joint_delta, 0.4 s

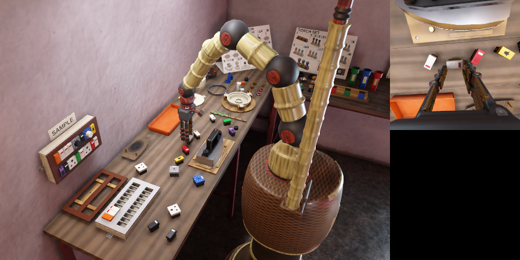R joints 17 25 34 88 0 32 -15, 577 -169 65, 0 0 -100, 4 100 0, 43. Torso joints 262. Base. Camera -47 1026 1122, 35 -72 -61, -90 -44 0

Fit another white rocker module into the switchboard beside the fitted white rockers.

R408463493523496521745490 B500500500
